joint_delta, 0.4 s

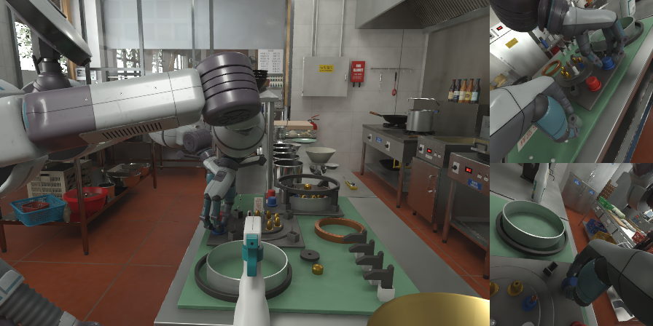R joints 135 -1 -114 94 -57 96 33, 542 124 55, 0 0 -100, -60 -80 0, 20, tips 21 36 153, 29 76 154, 5 78 154. L joints 119 90 -102 131 74 -39 9, 551 332 48, 4 -3 -100, -80 60 -5, 15, tips 22 -34 154, 23 -84 155, 9 -54 93. Torso joints 364. Camera 530 -848 466, 8 97 -22, 100 -9 1

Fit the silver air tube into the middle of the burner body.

R496498496498498499500484t506542483i500476490m502486495 L496498498499494504503490t500493500i501508500m500500499
